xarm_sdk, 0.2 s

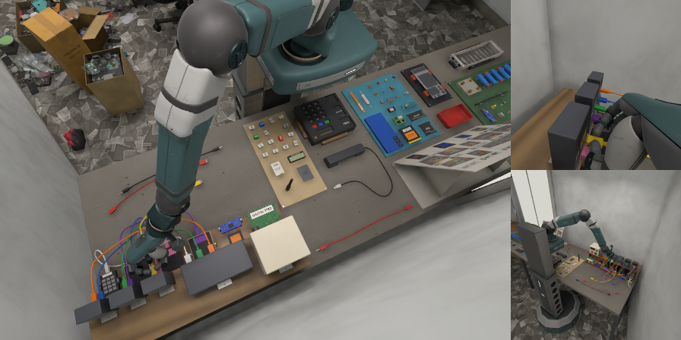R 414 -574 946, 54 -7 -84, -12 -99 1, 1, tips 14 35 107, 19 56 109, 7 45 63. Base. Camera 520 -355 1690, -33 18 -93, 40 92 3
arm.set_servo_cartesian([414.1, -574.3, 946.4, 179.3, -33.3, -6.7])
arm.set_gripper_position(7)
arm.move_thumb(14.3, 34.7, 107.0)
arm.move_index(18.7, 56.4, 109.0)
arm.move_middle(6.7, 44.6, 63.2)
base.move(0.0, 0.0, 0.0)

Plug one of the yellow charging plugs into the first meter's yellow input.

arm.set_servo_cartesian([414.1, -574.4, 945.3, 179.2, -33.1, -6.6])
arm.set_gripper_position(3)
arm.move_thumb(19.5, 57.1, 91.3)
arm.move_index(23.9, 34.5, 92.3)
arm.move_middle(6.7, 44.4, 64.0)
